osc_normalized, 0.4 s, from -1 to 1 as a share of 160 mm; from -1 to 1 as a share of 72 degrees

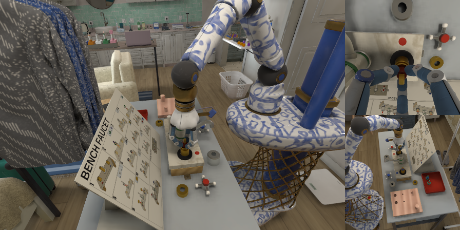R 439 283 117, 0 0 -100, 33 94 0, 11, tips 0 -15 145, 11 6 146, -12 7 145. Base. Camera 446 729 536, 6 -83 -56, -100 -4 -4

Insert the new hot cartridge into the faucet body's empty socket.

[0.002, 0.003, -0.061, 0.000, 0.000, 0.000, 1.00, 0.000, 0.000, 0.000, 0.000, 0.000, 0.000, 0.000, 0.000, 0.000, 0.000, 0.000, 0.000]
